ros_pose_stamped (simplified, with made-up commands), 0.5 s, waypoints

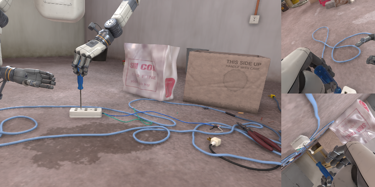R 391 -25 122, 74 67 3, -64 72 -28, 50, tips 15 14 124, 21 79 125, 4 79 125, -12 80 122, -27 82 109. L 432 116 190, -14 -25 -96, -69 71 -8, 10, tips 16 -34 123, 21 -57 126, 3 -61 124, -13 -52 122, -28 -55 109. Camera 1246 157 329, -93 25 -26, 24 97 7
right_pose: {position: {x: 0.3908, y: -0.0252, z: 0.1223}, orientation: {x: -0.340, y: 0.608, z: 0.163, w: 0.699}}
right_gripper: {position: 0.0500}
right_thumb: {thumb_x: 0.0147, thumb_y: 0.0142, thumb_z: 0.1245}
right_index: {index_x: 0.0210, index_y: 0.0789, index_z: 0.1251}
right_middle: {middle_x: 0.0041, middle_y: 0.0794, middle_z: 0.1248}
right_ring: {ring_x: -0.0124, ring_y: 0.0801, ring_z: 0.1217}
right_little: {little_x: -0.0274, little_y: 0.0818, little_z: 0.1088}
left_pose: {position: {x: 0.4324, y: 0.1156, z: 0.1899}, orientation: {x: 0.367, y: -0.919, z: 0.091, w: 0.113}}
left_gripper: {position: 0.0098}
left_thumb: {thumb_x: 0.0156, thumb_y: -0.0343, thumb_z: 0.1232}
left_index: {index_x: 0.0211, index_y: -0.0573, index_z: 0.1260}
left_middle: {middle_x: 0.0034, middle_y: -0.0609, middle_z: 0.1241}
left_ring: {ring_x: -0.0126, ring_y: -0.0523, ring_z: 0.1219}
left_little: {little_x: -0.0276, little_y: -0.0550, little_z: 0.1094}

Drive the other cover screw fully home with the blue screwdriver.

right_pose: {position: {x: 0.3908, y: -0.0256, z: 0.1222}, orientation: {x: -0.340, y: 0.608, z: 0.162, w: 0.699}}
right_gripper: {position: 0.0499}
right_thumb: {thumb_x: 0.0148, thumb_y: 0.0140, thumb_z: 0.1247}
right_index: {index_x: 0.0210, index_y: 0.0791, index_z: 0.1251}
right_middle: {middle_x: 0.0041, middle_y: 0.0796, middle_z: 0.1248}
right_ring: {ring_x: -0.0124, ring_y: 0.0799, ring_z: 0.1217}
left_pose: {position: {x: 0.4297, y: 0.1171, z: 0.1918}, orientation: {x: 0.021, y: -0.989, z: 0.045, w: 0.137}}
left_gripper: {position: 0.0005}
left_thumb: {thumb_x: 0.0164, thumb_y: -0.0640, thumb_z: 0.1093}
left_index: {index_x: 0.0199, index_y: -0.0421, index_z: 0.1199}
left_middle: {middle_x: 0.0047, middle_y: -0.0450, middle_z: 0.1168}
left_ring: {ring_x: -0.0126, ring_y: -0.0520, ring_z: 0.1219}
left_little: {little_x: -0.0279, little_y: -0.0558, little_z: 0.1094}
